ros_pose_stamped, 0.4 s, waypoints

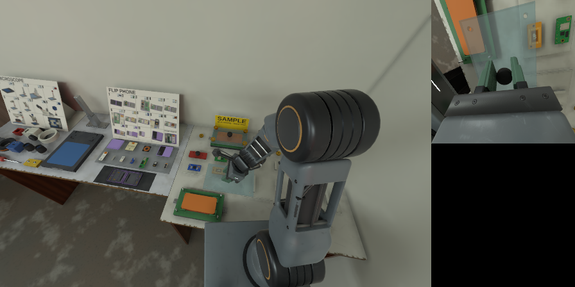R 364 103 948, 9 41 -91, 98 -21 0, 29. Base. Camera 17 164 1583, 64 -2 -77, -4 -100 0
pose: {position: {x: 0.3640, y: 0.1032, z: 0.9476}, orientation: {x: -0.761, y: -0.612, z: -0.166, w: 0.136}}
gripper: {position: 0.0290}
base: {forward: 0.0000, left: 0.0000, turn_left: 0.000}

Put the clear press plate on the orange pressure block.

pose: {position: {x: 0.3031, y: 0.2257, z: 0.9238}, orientation: {x: -0.762, y: -0.612, z: -0.166, w: 0.136}}
gripper: {position: 0.0182}
